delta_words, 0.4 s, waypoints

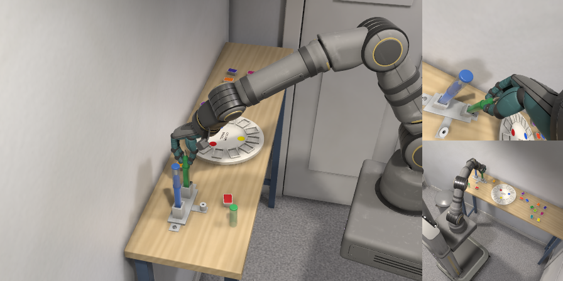R -66 713 844, 1 100 -2, -83 2 56, 7, tips 11 29 104, 20 49 105, 5 48 105. Base. Camera 837, -1 61 79, 100 1 0

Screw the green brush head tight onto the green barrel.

R left 3 up 1 near 1 tipaway 1 cw 59 close 7t502507498i499496499m500497499 B500500500
